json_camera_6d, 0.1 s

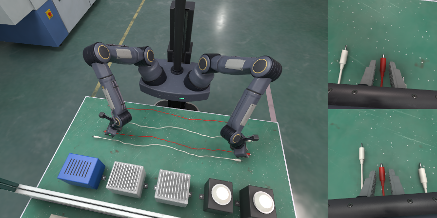R -327 129 1052, -56 38 74, 18 -82 55, 26. L 437 234 960, 59 54 60, -18 81 -55, 26. Base. Camera 950, -2 -56 -82
{"right": {"position": [-0.327, 0.129, 1.052], "rotation": [-0.809, -0.441, -0.389, 0.180, -0.815, 0.550], "gripper": 0.026}, "left": {"position": [0.437, 0.234, 0.960], "rotation": [0.784, -0.219, -0.581, -0.182, 0.814, -0.551], "gripper": 0.026}, "base": [0.000, 0.000, 0.000]}

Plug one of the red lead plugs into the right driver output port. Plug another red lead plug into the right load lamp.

{"right": {"position": [-0.327, 0.129, 1.051], "rotation": [-0.809, -0.444, -0.385, 0.180, -0.811, 0.556], "gripper": 0.000}, "left": {"position": [0.437, 0.234, 0.960], "rotation": [0.784, -0.219, -0.581, -0.182, 0.814, -0.552], "gripper": 0.000}, "base": [0.000, 0.000, 0.000]}
